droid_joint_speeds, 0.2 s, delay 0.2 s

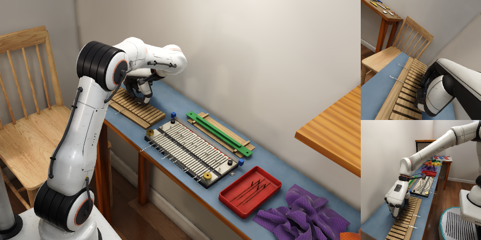R joints -24 24 95 32 65 -114, 541 381 19, -1 9 -100, -6 99 9, 2, tips 24 50 154, 25 84 157, 9 62 105, -14 57 94, -30 56 84. Torso joints 339. Base. Camera -182 -648 936, 53 57 -62, 77 -63 8

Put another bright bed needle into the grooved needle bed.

[0.00, 0.00, 0.00, 0.00, 0.00, 0.00, 1.00, 0.000, 0.025, 0.000, -0.001, -0.024, 0.001, 0.000, 0.000, 0.000, 0.000, 0.000, 0.000, 0.000, 0.000, 0.000, 0.000, 0.000, 0.000, 0.00]
